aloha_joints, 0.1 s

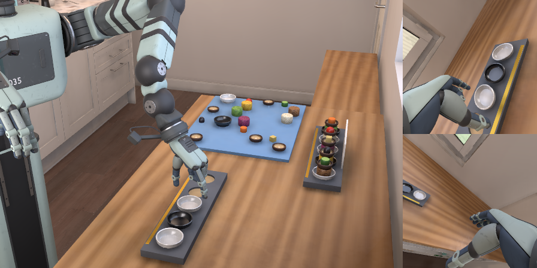R joints 151 43 51 109 64 -9 -28, 511 -236 284, 0 0 -100, 100 0 0, 81, tips 13 -10 103, 18 89 104, 3 90 105, -11 90 102. L joints 114 17 49 96 48 17 -9, 578 107 58, 0 0 -100, -100 -6 0, 47, tips 13 1 105, 12 -81 105, 5 -37 59, -8 -35 52. Torso joints 753. Base. Camera 1221 -558 639, -61 66 -43, 74 67 0
[1.991, 0.290, 0.850, 1.673, 0.837, 0.301, -0.164, 0.59, 0.013, 0.001, 0.105, 0.012, -0.081, 0.105, 0.005, -0.037, 0.059, -0.008, -0.035, 0.052, 2.633, 0.752, 0.892, 1.908, 1.112, -0.159, -0.481, 1.00, 0.013, -0.010, 0.103, 0.018, 0.089, 0.104, 0.003, 0.090, 0.105, -0.011, 0.090, 0.102, 0.753, 0.000, 0.000, 0.000]

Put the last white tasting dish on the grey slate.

[2.046, 0.415, 0.834, 1.820, 0.869, 0.341, -0.134, 0.62, 0.013, 0.003, 0.105, 0.012, -0.083, 0.105, 0.005, -0.037, 0.062, -0.008, -0.034, 0.055, 2.633, 0.750, 0.893, 1.908, 1.113, -0.160, -0.480, 1.00, 0.013, -0.010, 0.103, 0.018, 0.089, 0.104, 0.003, 0.090, 0.105, -0.011, 0.090, 0.102, 0.753, 0.000, 0.000, 0.000]
